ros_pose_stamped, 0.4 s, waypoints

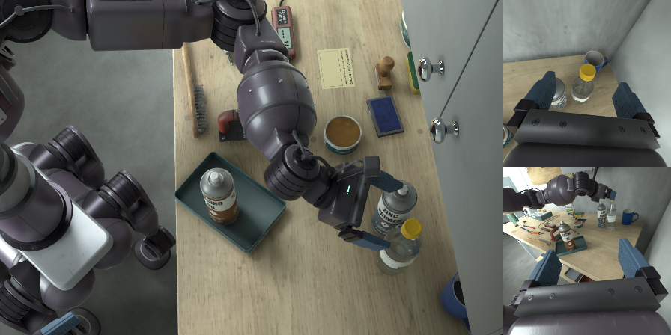R 567 -79 263, 19 98 -7, 98 -19 5, 94. L 772 382 235, 82 37 -44, 41 -91 0, 94. Camera 858 25 1175, -30 27 -91, 75 66 -5
right_pose: {position: {x: 0.5665, y: -0.0786, z: 0.2632}, orientation: {x: -0.553, y: -0.478, z: -0.536, w: 0.422}}
right_gripper: {position: 0.0940}
left_pose: {position: {x: 0.7718, y: 0.3821, z: 0.2349}, orientation: {x: -0.829, y: -0.178, z: -0.519, w: 0.112}}
left_gripper: {position: 0.0939}

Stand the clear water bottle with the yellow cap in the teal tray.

right_pose: {position: {x: 0.5667, y: -0.0786, z: 0.2630}, orientation: {x: -0.554, y: -0.478, z: -0.536, w: 0.422}}
left_pose: {position: {x: 0.8089, y: 0.3975, z: 0.2138}, orientation: {x: -0.829, y: -0.178, z: -0.519, w: 0.112}}
left_gripper: {position: 0.0559}
